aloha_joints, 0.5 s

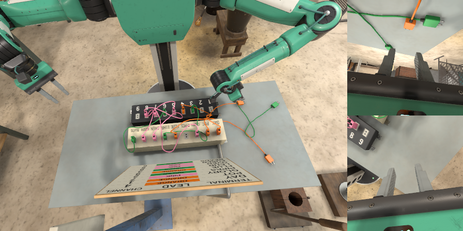R joints 102 89 -89 126 100 -86 -6, 436 -404 324, 18 19 -97, 69 -72 -1, 38. L joints 87 53 -119 126 66 -107 -4, 397 368 112, -9 65 -76, -99 -13 0, 38. Torso joints 689. Camera 818 36 818, -44 -2 -90, 9 99 -7
[1.514, 0.925, -2.071, 2.199, 1.145, -1.871, -0.071, 0.34, 1.788, 1.556, -1.553, 2.205, 1.746, -1.495, -0.097, 0.34, 0.689]

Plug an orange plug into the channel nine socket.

[1.425, 0.868, -2.146, 2.102, 1.060, -1.855, -0.029, 0.34, 1.787, 1.557, -1.553, 2.206, 1.746, -1.494, -0.097, 0.34, 0.690]
